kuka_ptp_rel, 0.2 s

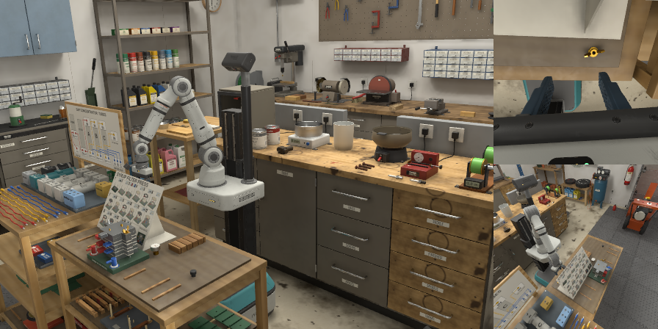R joints 26 15 133 -2 31 -29, 376 -165 173, 3 -3 -100, 8 -100 3, 60. Torso joints 473. Base. Camera 1620 1737 954, -70 -65 -29, -67 74 -5

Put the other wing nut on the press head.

PTP_REL {A1 3.32, A2 6.66, A3 -2.02, A4 0.58, A5 -3.36, A6 -9.27}
